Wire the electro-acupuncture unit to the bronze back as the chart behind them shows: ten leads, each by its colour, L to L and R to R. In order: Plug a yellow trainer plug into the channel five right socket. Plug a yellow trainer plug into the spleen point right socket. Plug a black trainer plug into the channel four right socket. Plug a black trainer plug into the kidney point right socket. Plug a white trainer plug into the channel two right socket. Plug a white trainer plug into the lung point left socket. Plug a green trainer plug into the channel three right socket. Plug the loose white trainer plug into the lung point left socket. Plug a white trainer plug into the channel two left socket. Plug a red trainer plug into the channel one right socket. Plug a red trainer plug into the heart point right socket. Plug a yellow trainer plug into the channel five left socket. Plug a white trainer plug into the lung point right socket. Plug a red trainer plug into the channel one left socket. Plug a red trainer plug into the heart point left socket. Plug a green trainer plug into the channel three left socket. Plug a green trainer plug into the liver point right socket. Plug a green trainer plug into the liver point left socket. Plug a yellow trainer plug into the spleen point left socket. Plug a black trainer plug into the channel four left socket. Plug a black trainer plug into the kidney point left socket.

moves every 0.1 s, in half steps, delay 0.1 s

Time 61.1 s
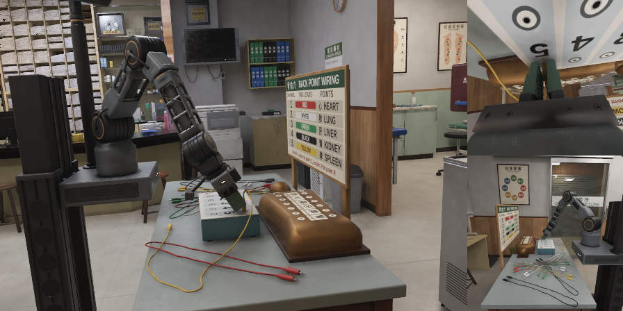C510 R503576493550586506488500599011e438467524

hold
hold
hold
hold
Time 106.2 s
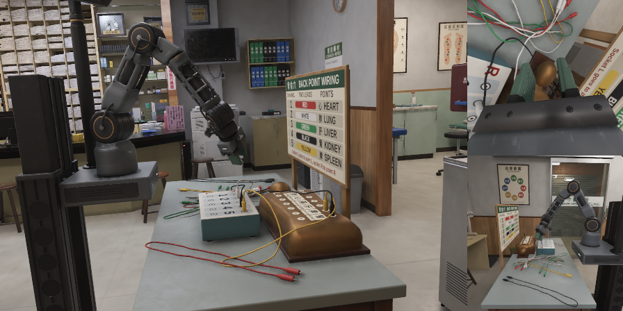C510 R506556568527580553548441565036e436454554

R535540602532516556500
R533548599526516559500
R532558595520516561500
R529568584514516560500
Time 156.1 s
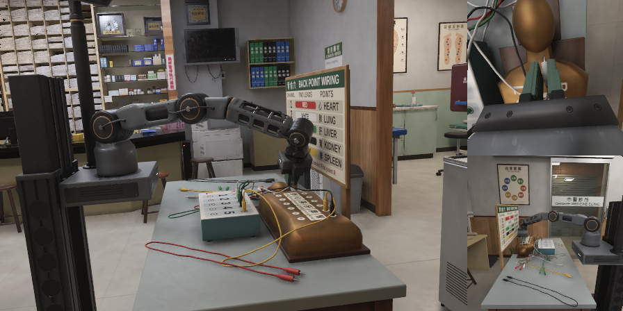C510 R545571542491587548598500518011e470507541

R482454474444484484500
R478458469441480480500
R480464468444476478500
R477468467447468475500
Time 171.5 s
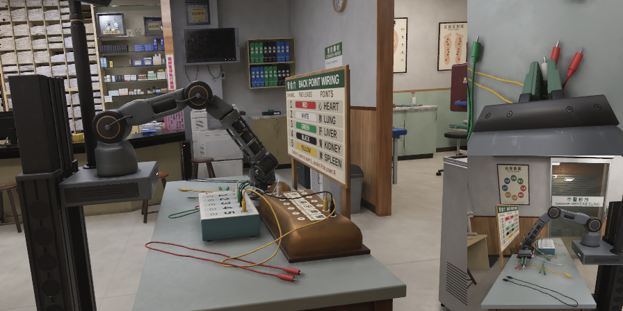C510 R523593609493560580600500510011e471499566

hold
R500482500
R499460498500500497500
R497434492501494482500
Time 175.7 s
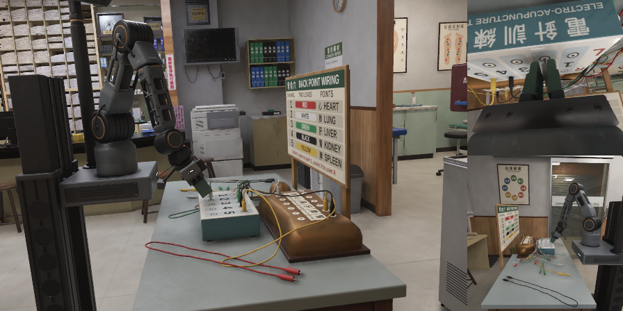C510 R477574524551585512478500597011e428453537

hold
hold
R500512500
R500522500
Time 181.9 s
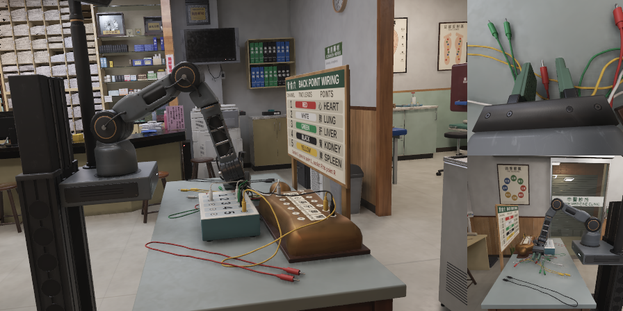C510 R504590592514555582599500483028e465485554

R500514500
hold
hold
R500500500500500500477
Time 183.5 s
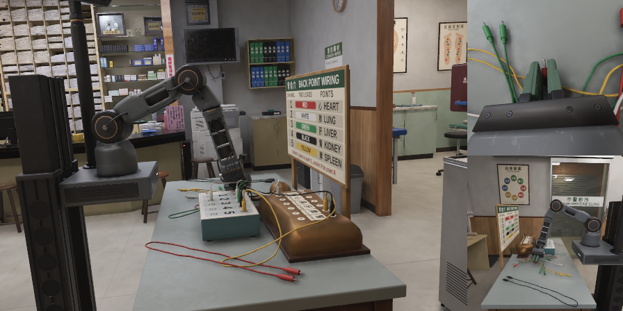C510 R505593597515555582598500482011e467487558

R504508528502500499515
R504506515
hold
hold
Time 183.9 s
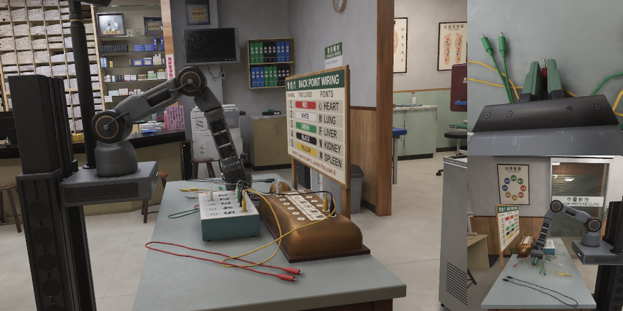C510 R506593603515554583598499483011e467488562

hold
R500502500
R501500502
R501488502
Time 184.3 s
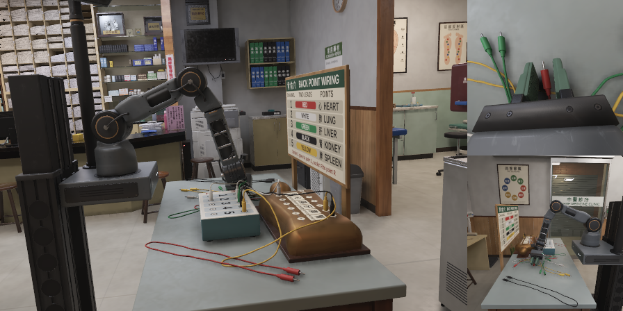C510 R506594603515554583598500483025e467488562

R500476500500502500508
R499472496500510500500
R502474493500518500500
R502482493500516500500
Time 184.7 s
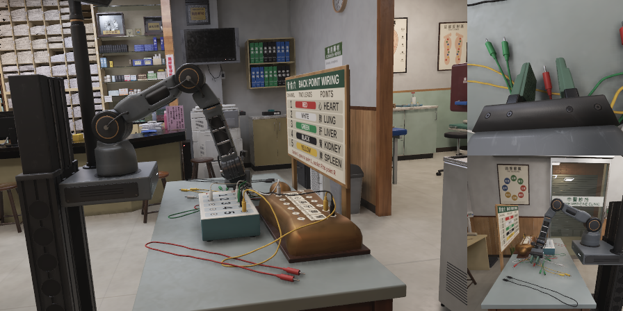C510 R506590603518554582598499479034e466484562

R501488494498510501500
R500494497500506500500
hold
hold
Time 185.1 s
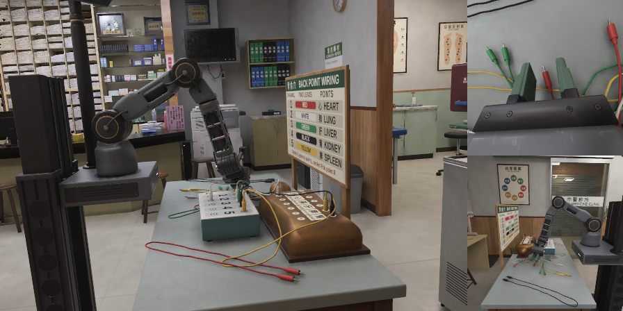C510 R506587602525555580596500471034e464481562

hold
R499502498498494501491
R499506496496486501500
R498512491491478502500
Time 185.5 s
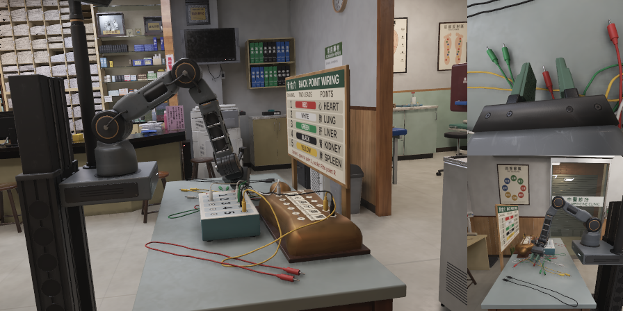C510 R506587602523555580596500472034e464481562

R495516491490474503500
R497520492494482502500
R498522494497492500500
R499522498498496501500
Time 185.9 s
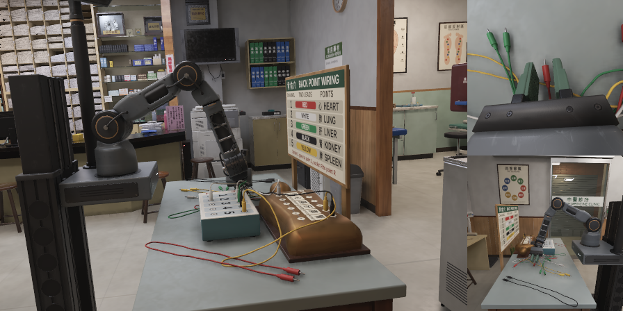C510 R506590600510560580599500487025e465484561

R500520500
R500514500500500500500
hold
R500508500499500498475
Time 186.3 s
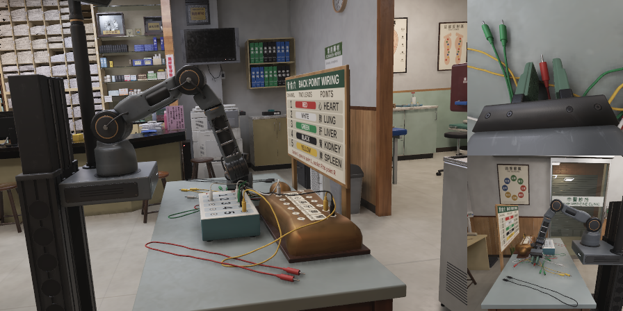C510 R506593600508560580599500489025e467487561

hold
hold
hold
hold
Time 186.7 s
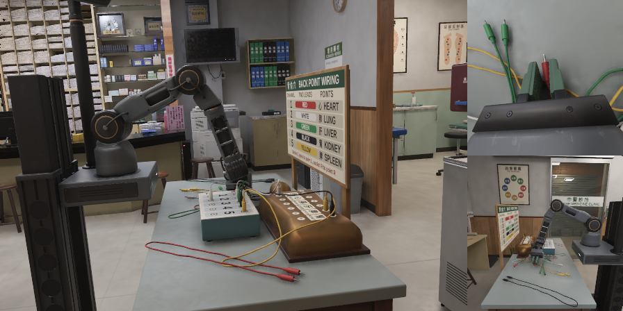C510 R505593600508560580599500490012e467487561

R507508499499502498500
hold
hold
R506490501
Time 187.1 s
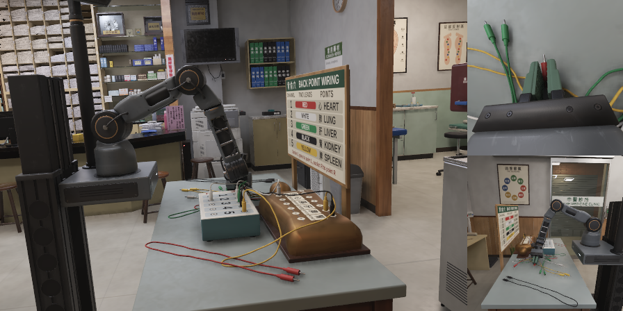C510 R505593600508559580599501489011e467487561

R507470499496500495500
R505444496495494481500
R500424490494490467500
R500418477490486452500
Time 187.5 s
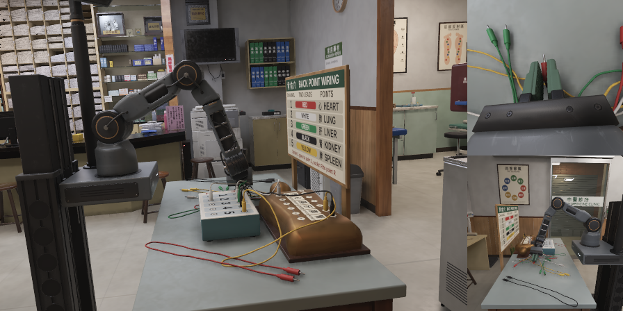C510 R506587599511561579599494491010e463481561

R498422466486484444500
R498432458480484442500
R497442454477484442500
R496450450474484444500
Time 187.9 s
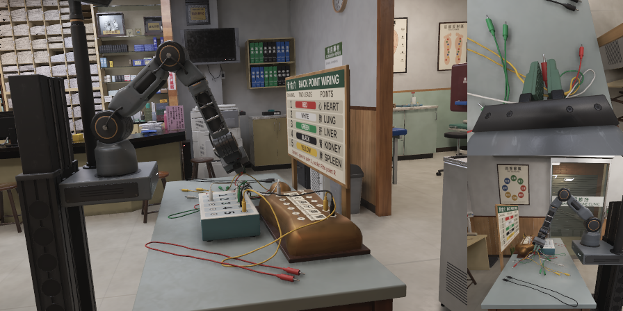C510 R505570593527562574590456504010e451465558

R496456444471484447500
R494464441465484449500
R494470441461484451500
R494474438458484454500
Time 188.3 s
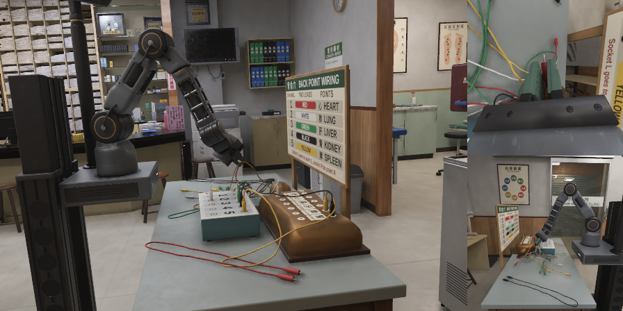C510 R504560581545563564563427527010e440456555

R493478437455482456500
R492484435452482459500
R492488435450482463500
R492494435447480468500
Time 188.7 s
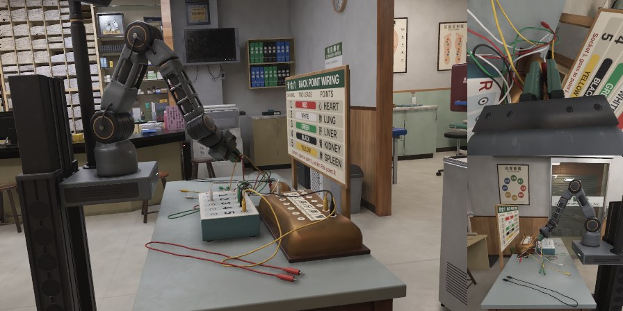C510 R503555567559564549533426558010e431451553

R492498435445480472500
R492506435444478478500
R490514436444476481500
R490524439443474486500
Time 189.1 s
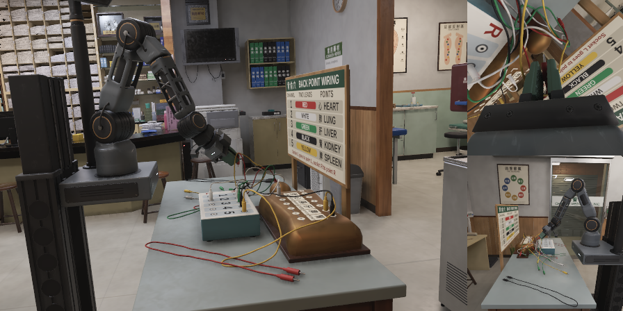C510 R501555552567567531508451587010e426449551

R489534445445472492500
R492542461454472500500
R494544474465476505500
R496538485477482503500
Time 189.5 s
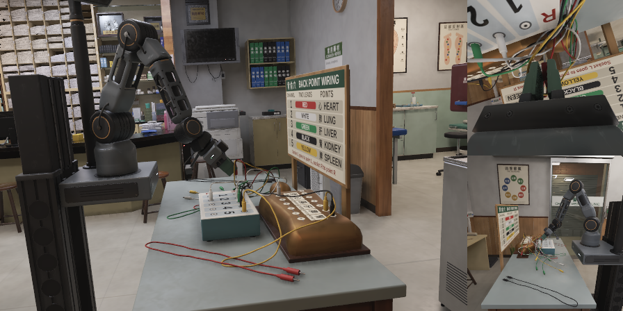C510 R499562541566573518487488598010e429451548

R497528492487488503500
R499514498
hold
R500500500498500501500
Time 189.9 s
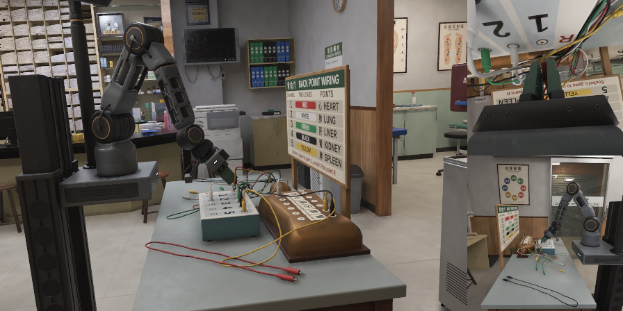C510 R498569538563576515478500597010e434454546

R500500500
hold
hold
R500510500
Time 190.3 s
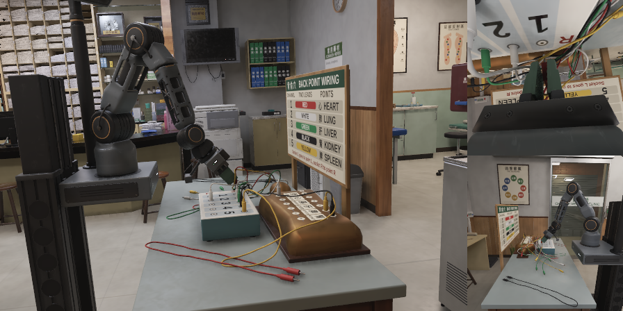C510 R498569539563577514478500597010e434454546

R499522498
R500524500
R500518500
R500514500
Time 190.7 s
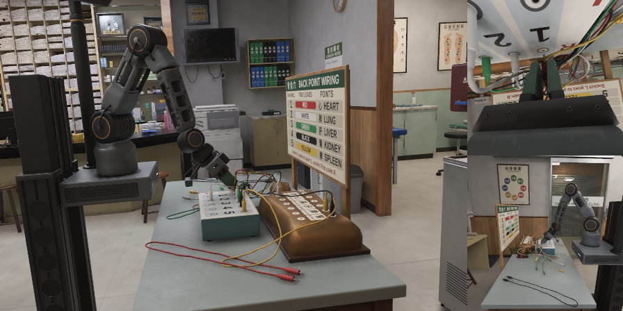C510 R498572538563576514478500597010e437456544

R500514500
hold
hold
hold
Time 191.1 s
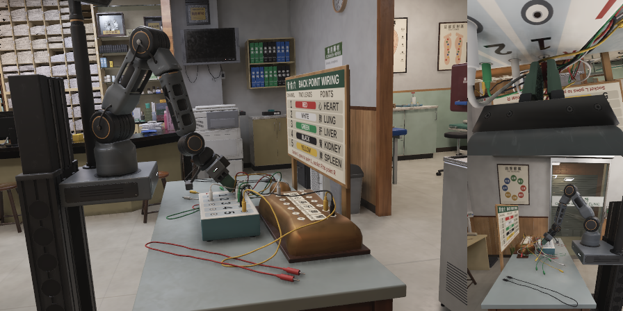C510 R498574538563576514478500597010e439458544

R500514500
R500524500
R500526500
R499532498
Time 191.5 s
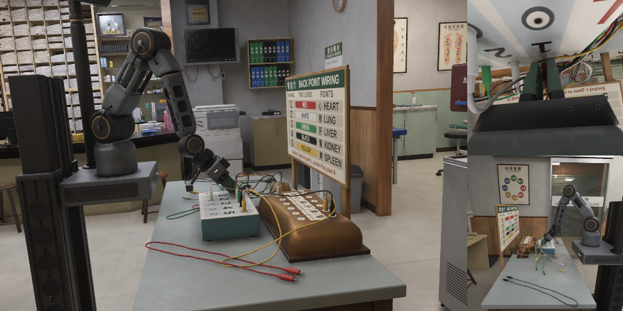C510 R498575538564575515477500597011e440459543

hold
R500518500
R500508500
R500498500
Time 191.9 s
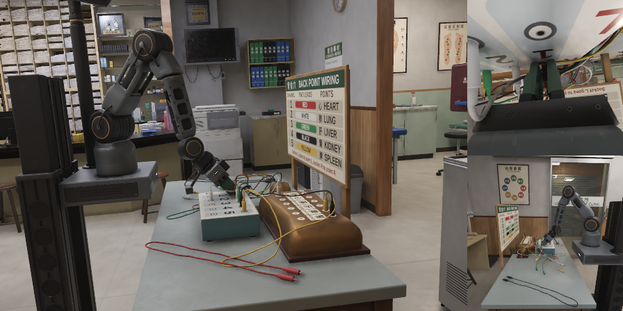C510 R498577538564575515477500597011e441460542

R500496500
hold
hold
R500498500
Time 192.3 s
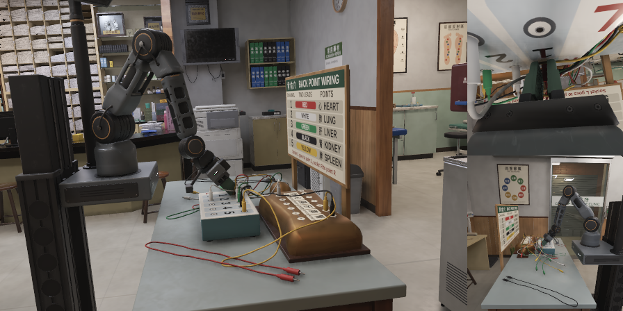C510 R498577538563577514478500597011e440459543

R500500500502500499510
R500502500
hold
hold
hold
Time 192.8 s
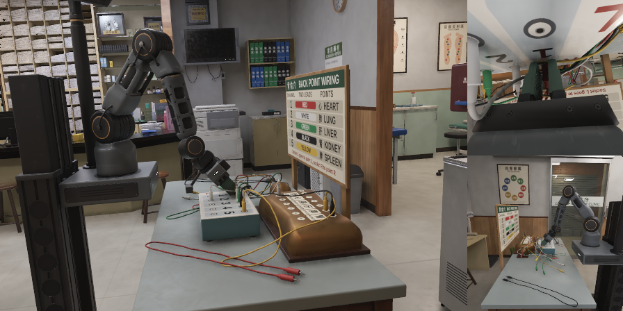C510 R498577538563576515478500597017e441459543

hold
R499498498
R490488497
R481476495
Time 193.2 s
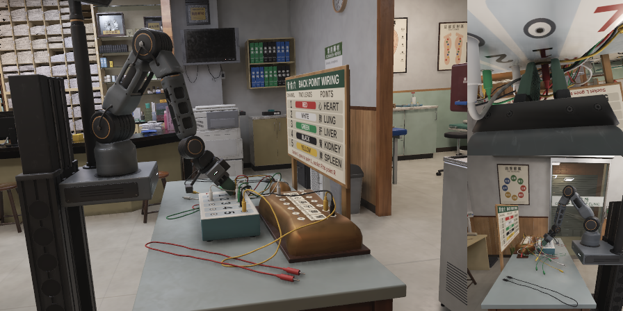C510 R498577538563576515477500597021e441459543

R475466494
R472462494
R472460494
R471462492
